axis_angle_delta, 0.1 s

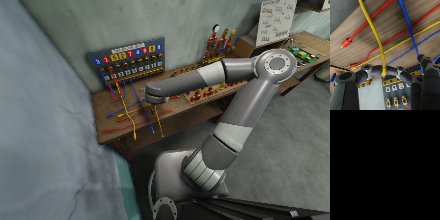R 513 152 89, 56 1 -83, 26 95 19, 6, tips 0 -18 157, 30 95 176, 0 11 160, -30 107 171. Base. Camera 11 148 692, 56 -6 -83, -11 -99 0

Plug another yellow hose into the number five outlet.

position: 4.7 2.6 -0.4; rotation: 0.21 0.29 0.93 11.2; gripper: 0.0; thumb: 0.0 1.3 -0.7; middle: 0.0 -2.1 -1.4; ring: 0.0 0.0 0.0
